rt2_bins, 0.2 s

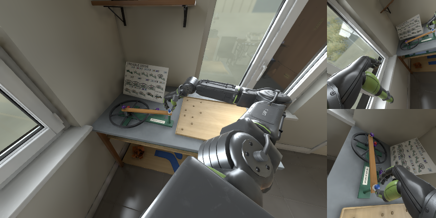R 393 -474 156, 0 -1 -100, 100 7 0, 21, tips 15 29 125, 24 65 125, 7 65 125, -10 40 66, -22 39 59. L 205 270 500, 24 -11 -97, -86 43 -26, 96, tips 15 12 123, 21 -106 124, 4 -106 125, -13 -107 122, -28 -104 102. Base. Head -48 42. Camera 76 -63 616, 50 -55 -67, -74 -67 0

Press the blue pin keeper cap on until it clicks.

0 128 128 122 128 128 128 198 128 128 128 128 128 128 128 128 128 128 128 128 128 128 128 128 128 128 128 128 128 0 128 128 128 128 128 128 128 128 128 128 128 128 128 128 128 128 128 128 128 128
